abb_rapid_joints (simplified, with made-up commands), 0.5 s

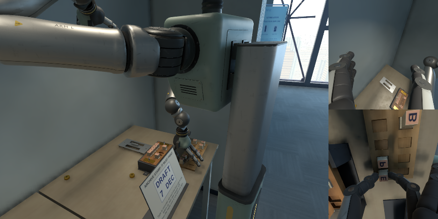R joints 67 12 -129 119 -60 -40 2, 212 -77 816, -1 0 -100, -98 -19 1, 20, tips 0 -19 145, 23 103 129, 0 18 147, -23 101 130. L joints 100 68 -50 136 -66 4 -141, 491 137 1458, 67 -60 -43, -67 -74 -1, 126, tips 0 76 145, 23 -74 147, 0 -74 147, -23 -74 147. Torso joints 872. Base. Camera -237 598 1423, 59 -71 -37, -77 -63 -3
T_ROB_R: MoveAbsJ [67.4,12.3,-129.2,118.9,-60.1,-39.6,2.4], v10, fine, tool0;
T_ROB_R: g_MoveTo 19.9;
T_ROB_R: Set_thumb [0.0,-19.3,144.7];
T_ROB_R: Set_index [23.0,102.8,128.9];
T_ROB_R: Set_middle [0.0,18.4,146.5];
T_ROB_R: Set_ring [-23.0,101.4,129.8];
T_ROB_L: MoveAbsJ [100.3,68.5,-49.5,136.4,-65.6,3.9,-141.4], v10, fine, tool0;
T_ROB_L: g_MoveTo 126.1;
T_ROB_L: Set_thumb [0.0,75.8,144.9];
T_ROB_L: Set_index [23.0,-74.1,146.5];
T_ROB_L: Set_middle [0.0,-74.1,146.5];
T_ROB_L: Set_ring [-23.0,-74.1,146.5];
Set_torso [872.5];
Set_base [0.0,0.0,0.0];

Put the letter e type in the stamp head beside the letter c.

T_ROB_R: MoveAbsJ [71.5,11.7,-126.0,125.1,-66.4,-37.1,10.2], v100, fine, tool0;
T_ROB_R: g_MoveTo 0.2;
T_ROB_R: Set_thumb [0.0,-8.2,140.8];
T_ROB_R: Set_index [23.0,95.2,135.4];
T_ROB_R: Set_middle [0.0,1.9,140.5];
T_ROB_R: Set_ring [-23.0,95.4,134.5];
